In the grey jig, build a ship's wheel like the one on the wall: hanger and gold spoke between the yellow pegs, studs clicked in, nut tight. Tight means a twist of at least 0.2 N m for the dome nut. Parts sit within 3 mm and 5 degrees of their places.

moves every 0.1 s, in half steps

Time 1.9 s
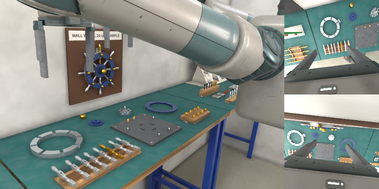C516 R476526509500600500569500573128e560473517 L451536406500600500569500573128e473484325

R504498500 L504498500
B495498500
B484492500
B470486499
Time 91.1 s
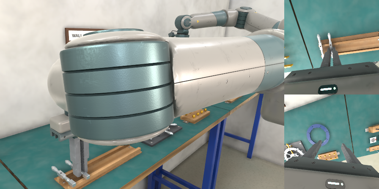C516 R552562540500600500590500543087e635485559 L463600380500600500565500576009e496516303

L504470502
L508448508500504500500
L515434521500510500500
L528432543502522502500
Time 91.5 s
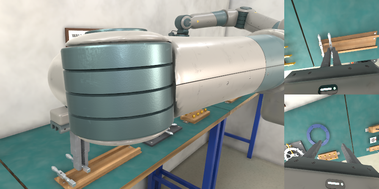C516 R552562540500600500590500543087e635485559 L463593381499600500567500575009e497515303

L543440568502532502500e472476537
L554458587502542504500e461470554
L561474599502546504500e451466568
L565488603502550506500e448468576
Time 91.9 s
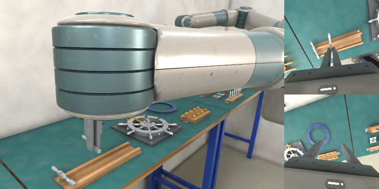C516 R552562540500600500590500543087e635485559 L470586392498600501578501562009e491511310

L567494603502550506500e448468582
L567496605502552506500
L567498605502552504500
L567498605502552504500
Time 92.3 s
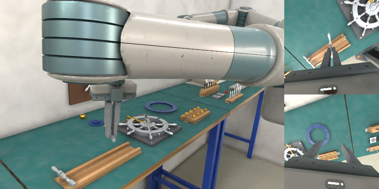C516 R552562540500600500590500543087e635484559 L481585410495600503594504534009e483506324

L567498605502550506500
L567498605502550506500e458470622
L567496607502550506500
L567496607502552506500
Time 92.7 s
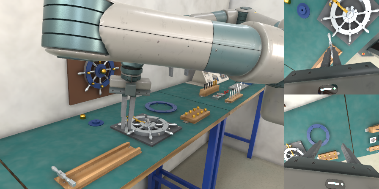C516 R552562540500600500590500543087e635484559 L492586427493600505600507507009e476502343

L565496605502552508500
L567498605502552508500
L567498605500550508500e487482642
L565498605500550508500e495484642
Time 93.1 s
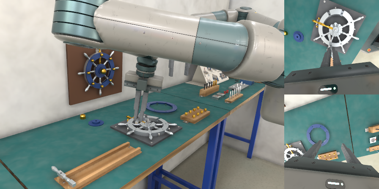C516 R552562540500600500590500543087e635484559 L501585442490599507598511481009e473499365

L565498605500550508500e505482644
L565502605500552508500
L565510603498550508500
L560530593498546508500
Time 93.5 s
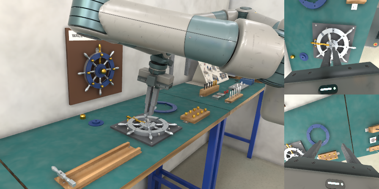C516 R552562540500600500590500543087e635484559 L513586461488599509586515452009e474496388

L549548576500538508500
L532554550
L517548525502512502500
L508532508
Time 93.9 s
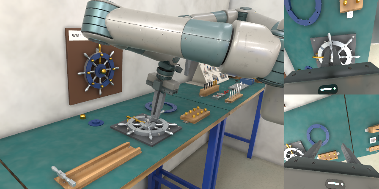C516 R553562540500600500590500543087e635484559 L519594472486598511577517438009e477501402

hold
hold
hold
hold
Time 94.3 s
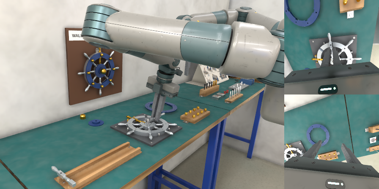C516 R553562540500600500590500543087e635484559 L519596472487598511576518438009e476503403

hold
hold
L500498496
hold
L500498496
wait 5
L502502498500502500500
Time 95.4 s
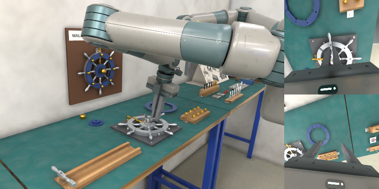C516 R553562540500600500590500543087e635484559 L519596472487598511576518438009e476503402

L502508498500504500500
L502508496
L504506496
L504504496
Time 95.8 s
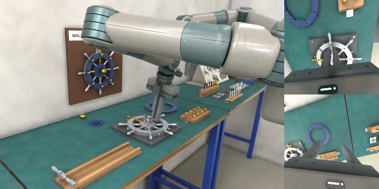C516 R552562540500600500590500543087e635484559 L519598471487598511575517436009e476504402

L502504496
L502506496492500492500
L500508498487500483500
L500508498483500479500e500502502
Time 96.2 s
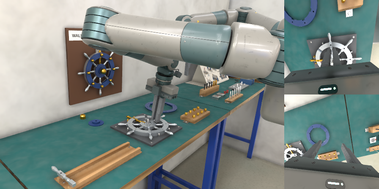C516 R553562540500600500590500543087e635484559 L519599471490599508576513436009e476504402

L500508498483500479500
L502504500489500485500
hold
hold
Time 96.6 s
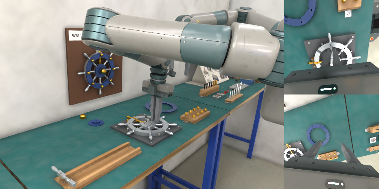C516 R553562540500600500590500543087e635484559 L519600471500600500576501435009e476505403

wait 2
L500498498500500500510
L500496498500500500507
L500484498
L500470496
L495452488500494500500
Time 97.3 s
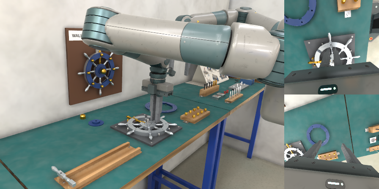C516 R552562540500600500590500543087e635484559 L519598471500600500576500435016e476504403

L485442473500488500500
L468444448500478500500
L455454424500468500500
L442470405500458500500e483486383
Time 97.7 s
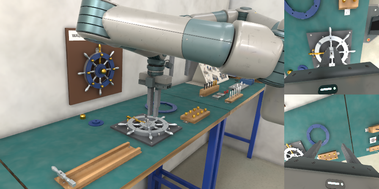C516 R553562540500600500590500543087e635484559 L515590465500600500582500443016e475499393

L437484393500452500500e486492369
L433492389500450500500
L433496387498450500500
L433498387498450500500
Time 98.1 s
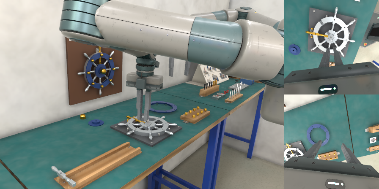C516 R552562540500600500590500543087e635484559 L504588448500600501595500467016e473499371

L433498387498450500500
L433498387500450500500e520516367
L433498389500450500500e526516369
L433498387500450502500e532520371
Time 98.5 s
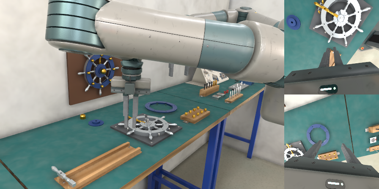C516 R552562540500600500590500543087e635485559 L493588430500600501600500495016e475501348

L433498387498450502500e538520376
L433498387498450500500
L433498389498448500500
L433498389498448500500
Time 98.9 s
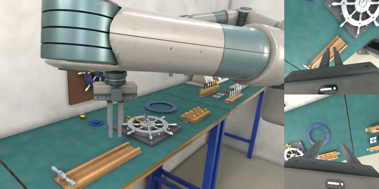C516 R552562540500600500590500543087e635485559 L481588412500600500597500523016e482505327

L433498389498450502500
L433498389500450502500
L433498387500450502500
L433500387500450500500
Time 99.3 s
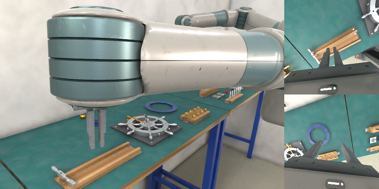C516 R552562540500600500590500543087e635485559 L470588394500600501587500550016e490511311

L435504389498450500500
L439518397498454500500
L446530407498458502500
L461538434498470502500
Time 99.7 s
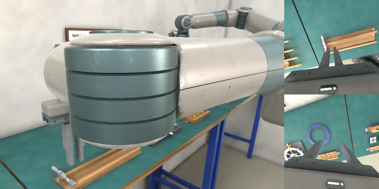C516 R552562540500600500590500543087e635485559 L459590377500600500571499571016e498516301

L478536461
L491524484
L498512496
hold
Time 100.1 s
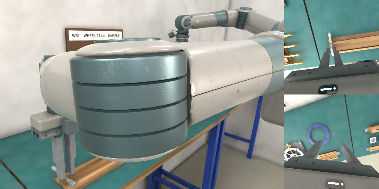C516 R552562540500600500590500543087e635485559 L456595372500600500565500576016e500517300

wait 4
L504496500500498500500
L504496502
hold
hold
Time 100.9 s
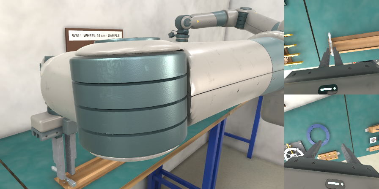C516 R552562540500600500590500543087e635485559 L456595373500600500565500576016e499517300

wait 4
L502506500
L502514500
L502520500
L502520500
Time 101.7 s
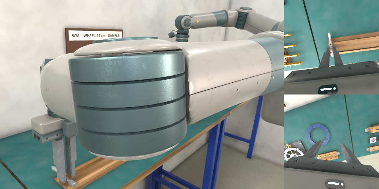C516 R552562540500600500590500543087e635485559 L456597373500600500565500576016e499517300

L502514498
hold
L502502500
L502498500500502500484
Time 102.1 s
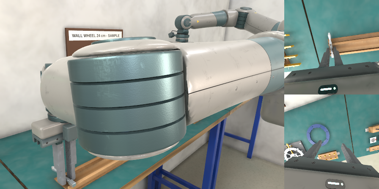C516 R552562540500600500590500543087e635485559 L456599372500600500565500576016e499517300

L502498500
hold
hold
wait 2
L502484500
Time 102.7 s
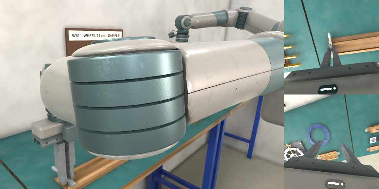C516 R552562540500600500590500543087e635485559 L456600372500600500565500576009e499517300

L504470502
L509450512500502502500
L517438527500506502500
L530438551500510504500e479480523
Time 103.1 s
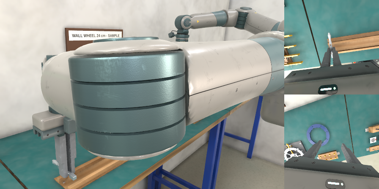C516 R552562540500600500590500543087e635485559 L457594374499600500566501575009e499517300

L541446576500516504500e468474539
L552462596500520504500e457466558
L559476611500524504500e445466572
L565486619500526506500e440462585
